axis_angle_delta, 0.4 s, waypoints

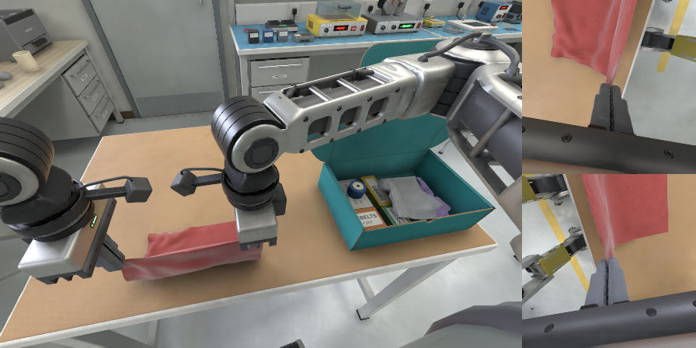R 294 -65 124, -1 0 -100, 99 -12 -1, 2. L 320 152 124, 0 1 -100, -99 12 0, 2. Base. Head -17 46. Camera 117 -24 464, 67 -21 -72, -30 -96 0

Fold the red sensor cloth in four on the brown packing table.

right position: 1.2 -0.3 -2.5; gripper: 0.5
left position: 1.2 -0.2 -2.5; rotation: 0.04 -0.37 0.93 0.1; gripper: 0.0
base: 0.0 0.0 0.0
head: 0.7 0.0
